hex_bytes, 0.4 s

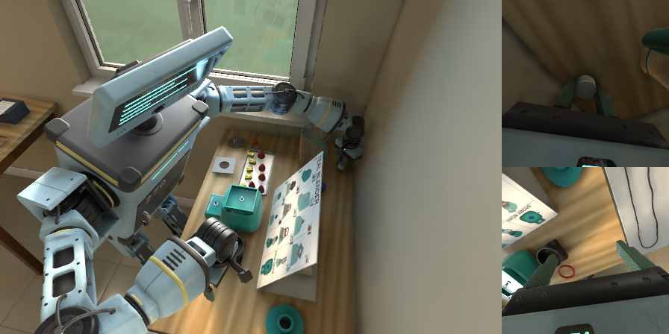R -68 808 339, 0 100 0, -44 0 -90, 110. L 413 966 907, 0 100 0, -53 0 85, 35. Base. Camera 1005, 1 74 68, 100 -1 0

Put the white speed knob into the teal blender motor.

8008008008008008000008EC7E03A6800800800D00800800800
